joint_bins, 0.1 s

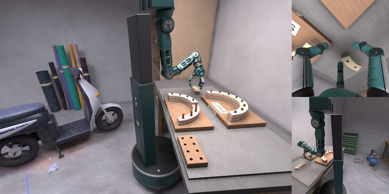R joints 5 -1 122 -46 -114 -111, 342 -98 125, -1 -2 -100, 10 99 -2, 73, tips 0 -44 152, 39 23 153, -38 22 153. Torso joints 778. Base. Camera -473 -957 573, 34 84 -43, 92 -39 -5

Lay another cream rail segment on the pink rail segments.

114 137 108 130 135 137 126 128 128 128 128 128 128 128 128 128 128 128 128 128
